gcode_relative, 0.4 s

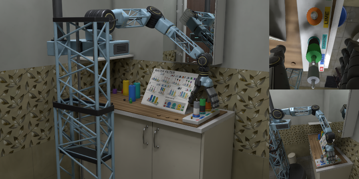R 607 -399 975, 0 1 -100, -8 -100 -1, 152, tips 0 -93 176, 30 91 178, 0 90 178, -30 91 178. Base. Camera -1349 -1188 1493, 81 55 -20, 56 -83 0

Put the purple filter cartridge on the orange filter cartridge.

G91 G1 X0.2 Y10.7 Z21.7 A-0.4 B0.9 C2.8 S140.9
M100 (thumb) 0.0 11.0 0.1
M100 (index) 0.0 -10.9 0.2
M100 (middle) 0.0 -9.6 0.1
M100 (ring) 0.0 -11.5 0.2
